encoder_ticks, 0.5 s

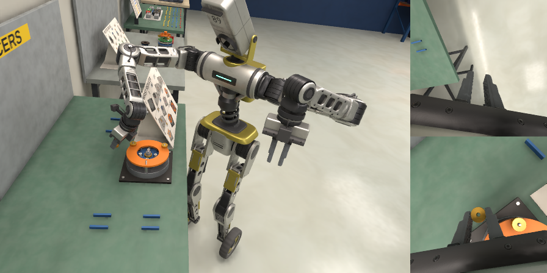R joints 99 28 -116 89 -101 89 138, 502 -223 124, 12 -46 -88, -97 -24 0, 25. L joints 123 67 -98 94 -80 106 -139, 431 384 353, 12 3 -99, -24 97 0, 20. Torso joints 475. Base. Camera 1076 531 824, -71 -42 -56, -58 81 12
3174,2363,724,3065,898,3058,3621,25,3451,2809,930,3114,1138,3258,463,20,475,0,0,2048

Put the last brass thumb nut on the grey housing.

3141,2153,798,2948,1004,3173,3828,0,3451,2809,930,3114,1139,3258,463,20,475,0,0,2048
